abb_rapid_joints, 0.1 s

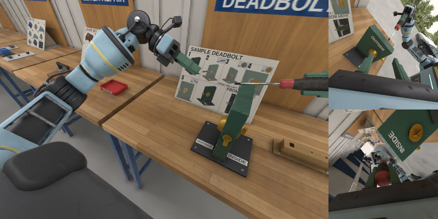R joints 91 23 -26 71 -67 87 68, 591 -105 326, -7 97 -24, -47 -25 -85, 29. L joints 97 45 -45 87 -59 77 -10, 558 167 310, 7 -88 -46, -80 -33 50, 54. Torso joints 432. Base. Camera 173 44 490, 65 39 -65, 52 -86 0
T_ROB_R: MoveAbsJ [91.0,22.9,-26.1,70.8,-67.2,87.3,68.5], vmax, fine, tool0;
T_ROB_R: g_MoveTo 28.8;
T_ROB_L: MoveAbsJ [97.2,44.8,-45.4,86.7,-59.5,77.1,-10.1], vmax, fine, tool0;
T_ROB_L: g_MoveTo 54.5;
Set_torso [431.7];
Set_base [0.0,0.0,0.0];

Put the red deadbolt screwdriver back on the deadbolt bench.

T_ROB_R: MoveAbsJ [94.7,16.4,-30.4,68.2,-73.5,87.9,63.0], vmax, fine, tool0;
T_ROB_R: g_MoveTo 0.0;
T_ROB_L: MoveAbsJ [100.8,43.8,-45.4,84.8,-62.6,80.5,-17.2], vmax, fine, tool0;
